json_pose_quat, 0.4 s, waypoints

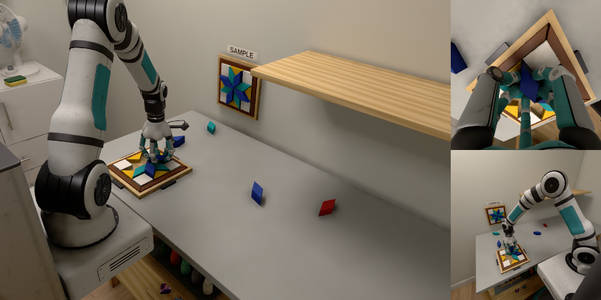R 471 279 50, 0 -1 -100, -100 6 0, 41, tips 0 -27 146, 30 -9 146, 18 24 146, -17 22 146, -18 -6 146. Base. Camera -145 -577 722, 64 56 -52, 68 -74 4
{"arm": {"position": [0.471, 0.279, 0.050], "rotation": [0.003, 0.685, -0.728, 0.000], "gripper": 0.041, "thumb": [0.000, -0.027, 0.146], "index": [0.030, -0.009, 0.146], "middle": [0.018, 0.024, 0.146], "ring": [-0.017, 0.022, 0.146], "little": [-0.018, -0.006, 0.146]}, "base": [0.000, 0.000, 0.000]}

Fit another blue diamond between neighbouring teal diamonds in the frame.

{"arm": {"gripper": 0.045, "thumb": [0.000, -0.030, 0.146], "index": [0.032, -0.011, 0.146], "middle": [0.019, 0.025, 0.146], "ring": [-0.018, 0.024, 0.146], "little": [-0.020, -0.007, 0.147]}}
